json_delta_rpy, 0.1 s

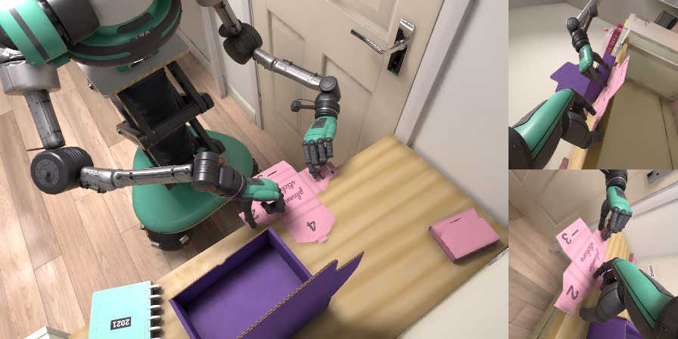R 593 -14 18, 37 -12 -92, 15 99 -7, 43, tips 15 8 124, 15 87 125, 6 44 74, -10 40 66, -22 39 60. L 581 169 10, 62 -37 -70, -16 81 -57, 18, tips 15 -23 124, 15 -69 126, 6 -44 74, -10 -41 66, -22 -39 59. Base. Camera 909 -230 792, -47 30 -83, 64 77 -9

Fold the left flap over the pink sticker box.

{"right": {"grip": 0.41}, "left": {"position": {"x": 0.3, "y": 0.7, "z": 6.6}, "rotation": {"roll": 2.6, "pitch": 0.4, "yaw": -0.8}, "grip": 0.13, "thumb": {"thumb_x": 0.1, "thumb_y": -1.1, "thumb_z": 0.0}, "index": {"index_x": 0.1, "index_y": 2.3, "index_z": 0.0}}}
